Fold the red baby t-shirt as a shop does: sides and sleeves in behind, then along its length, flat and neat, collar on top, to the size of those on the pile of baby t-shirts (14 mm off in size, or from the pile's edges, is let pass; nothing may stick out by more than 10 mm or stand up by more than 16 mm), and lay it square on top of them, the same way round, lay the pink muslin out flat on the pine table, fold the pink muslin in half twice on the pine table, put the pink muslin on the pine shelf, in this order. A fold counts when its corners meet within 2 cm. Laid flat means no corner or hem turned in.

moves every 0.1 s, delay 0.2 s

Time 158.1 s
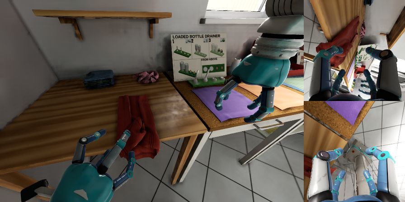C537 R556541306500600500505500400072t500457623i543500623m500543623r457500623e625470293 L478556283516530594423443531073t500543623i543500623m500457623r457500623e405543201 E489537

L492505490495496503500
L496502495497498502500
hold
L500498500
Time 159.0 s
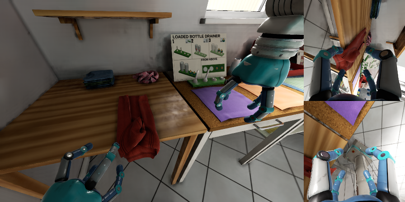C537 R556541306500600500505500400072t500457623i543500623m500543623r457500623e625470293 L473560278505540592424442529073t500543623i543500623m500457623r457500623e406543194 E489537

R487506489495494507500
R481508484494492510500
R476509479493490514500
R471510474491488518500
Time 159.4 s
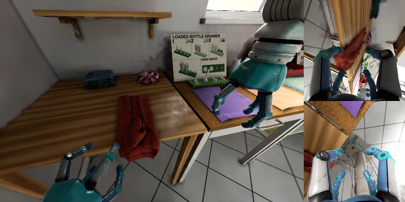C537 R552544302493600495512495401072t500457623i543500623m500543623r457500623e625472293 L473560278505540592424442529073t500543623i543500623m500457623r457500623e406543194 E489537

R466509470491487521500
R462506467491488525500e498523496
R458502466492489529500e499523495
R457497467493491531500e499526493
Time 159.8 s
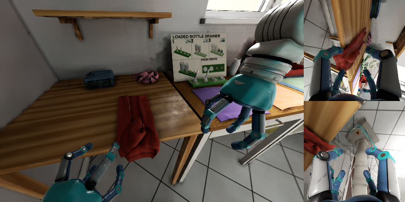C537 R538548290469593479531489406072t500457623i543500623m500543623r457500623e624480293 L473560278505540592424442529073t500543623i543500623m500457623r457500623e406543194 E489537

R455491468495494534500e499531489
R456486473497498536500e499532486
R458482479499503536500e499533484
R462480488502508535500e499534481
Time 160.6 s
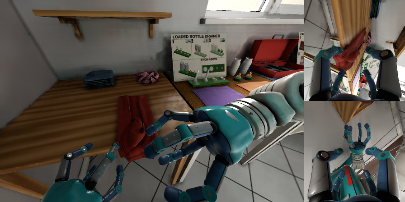C537 R502538271407527477529521407072t500457623i543500623m500543623r457500623e623506282 L473561278505540592424442529073t500543623i543500623m500457623r457500623e406543194 E489537

R497497522508531512500e497530467
R504503524507532507500e496527466
R511512523506532500500e496524466
R517518520504532494500e496522466
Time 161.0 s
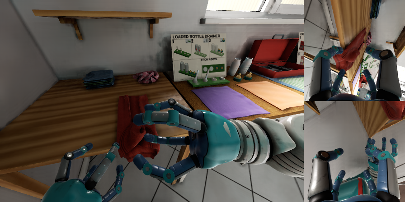C537 R498535281402504520483534407072t500457623i543500623m500543623r457500623e622519270 L473560278505540592424442529073t500543623i543500623m500457623r457500623e406543194 E489537

R522523515502530490500e496519466
R524526510500527487500e495516467
R525528505498523485500e495513470
R525527501497520484500e495511472
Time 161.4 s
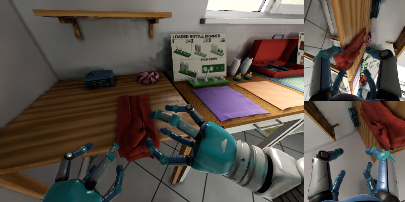C537 R507544290421510560448542425072t500457623i543500623m500543623r457500623e621528255 L473560278505540592424442529073t500543623i543500623m500457623r457500623e406543194 E489537

R524525497496516484500e496508475
R521522494496513485500e496506479
R517518494496510487500e496505483
R513513494496508490500
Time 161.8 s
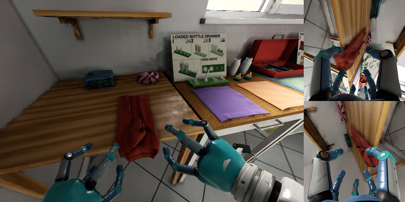C537 R518556290445529578441552439072t500457623i543500623m500543623r457500623e619532244 L473560278505540592424442529073t500543623i543500623m500457623r457500623e406543194 E489537

R510508495497505493500
R506504497498502496500
hold
hold
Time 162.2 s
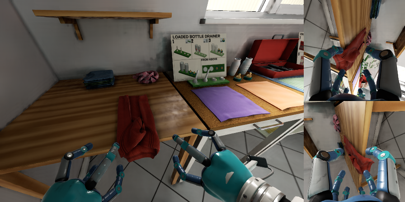C537 R523562288457539581442558442072t500457623i543500623m500543623r457500623e618534238 L473560278505540592424442529073t500543623i543500623m500457623r457500623e406543195 E489537

hold
hold
hold
hold
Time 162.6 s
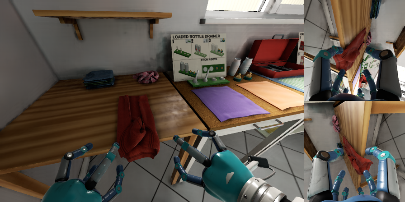C537 R523563288457540581443558442072t500457623i543500623m500543623r457500623e618534238 L473560278505540592424442529073t500543623i543500623m500457623r457500623e406543194 E489537

hold
R498503500502500501500t500495500i505500500m500505500r495500500 L497504499502500500500t500505500i505500500m500495500r495500500
R496508500504500501500t500496500i504500500m500504500r496500500 L493509498504500500500t500504500i504500500m500496500r496500500
R494514499506500501500t500488500i512500500m500512500r488500500 L490514498506500501500t500511500i512500500m500488500r488500500
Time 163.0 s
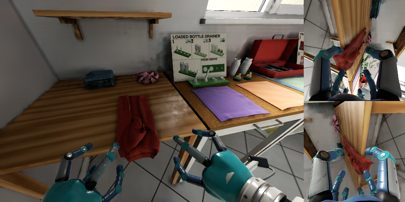C537 R523563288457539581443558442073t500457623i543500623m500543623r457500623e618534238 L473561278505539592424442529073t500543623i543500623m500457623r457500623e406543194 E489537

R492517499507500502500t500497500i504500500m500504500r496500500 L489518499507501501500t500503500i504500500m500496500r496500500
R492519500507499502500t500491500i510500500m500510500r490500500 L492520500507501501500t500509500i510500500m500490500r490500500
R491520501507499502500t500485500i515500500m500515500r485500500 L494520501508501502500t500512500i515500500m500485500r485500500
R491522503508501501500t500485500 L498520504509499502500t500512500
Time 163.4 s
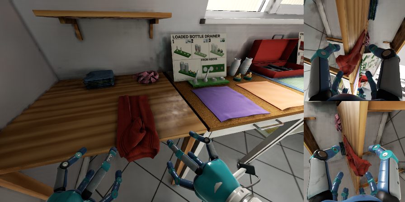C537 R521569288456531584441561447089t500449623i551500623m500551623r449500623e615536235 L469568277505531595425439524089t500552623i551500623m500449623r449500623e403541192 E489537

R491522504509502501500 L501521506509498502500t500510500
R490518506509502501500 L503517508508498502500
R489513508508502501500 L503512509507498502500t500502500
R487507510506502501500t500501500 L505506512506498501500
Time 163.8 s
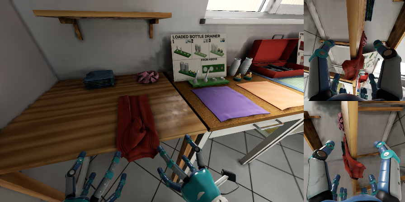C537 R517579289457519588439566456119t500434623i566500623m500565624r435500623e608540234 L468577279503519598426434515118t500566623i566500623m500434623r434500623e406542193 E489537

R485502511503502501500t500501500 L507502515503498501500
R484500512502502500500 L509500518502498501500
R484499512501502500500 L509499518501498501500
R487499511501501500500 L508499515
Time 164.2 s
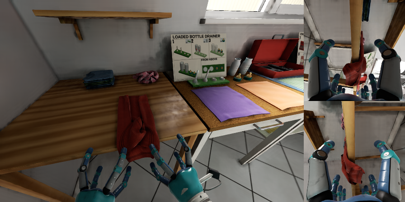C537 R511582294459512590437568463119t500434623i566500623m500566624r434500623e599544236 L471580285500512599427432508119t500567623i566500623m500434623r434500623e412545197 E489537

R490499508501501500500 L507499511501499500500
R495499504 L503499506
L501498502
hold
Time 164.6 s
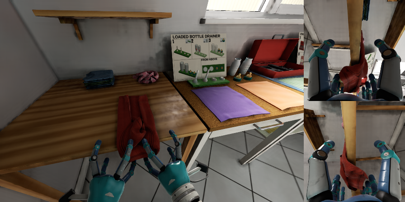C537 R506582298461510591436569465119t500434623i566500623m500566624r434500623e592546238 L474580291498510599428431505119t500567623i566500623m500434623r434500623e417546202 E489537

hold
R499498502t500505500i495500500m500496500r505500500 L501498501t500494500i495500500m500505500r505500500
R497498503500499500500t500509500i491500500m500492500r509500500 L503499502500501500500t500490500i491500500m500509500r509500500
R496498503t500511500i489500500m500489500r511500500 L504499502t500488500i488500500m500511500r512500500
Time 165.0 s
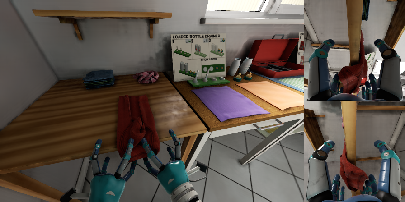C537 R506582298461510591436569465118t500434623i566500623m500566624r434500623e591546239 L474580291498510599428431505119t500566623i566500623m500434623r434500623e417547203 E489537

R496499502500498500500t500508500i489500500m500489500r511500500 L504498502500501500500i488500500m500511500r512500500
R496498501499498500500t500506500i489500500m500489500r512500500 L504497501499502500500t500494500i488500500m500511500r512500500
R497497500498498500500t500504500i488500500m500489500r512500500 L504497500498502499500t500496500i488500500m500511500r512500500
R497494499t500505500i488500500m500489500r512500500 L504496500498502499500t500495500i489500500m500512500r511500500
